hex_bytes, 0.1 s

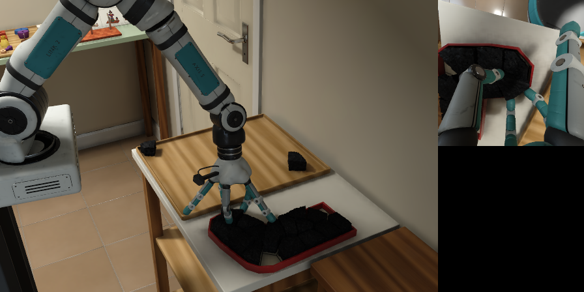R 10 805 994, 2 98 -21, 24 20 95, 53, tips 0 -34 147, 108 -35 133, 20 28 147, -21 28 147, -105 -35 136. Base. Camera 849, -2 52 85, 100 3 0

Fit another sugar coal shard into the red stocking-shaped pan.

80680C806800800800C20800800800800800800800800800800800800800800800800800800
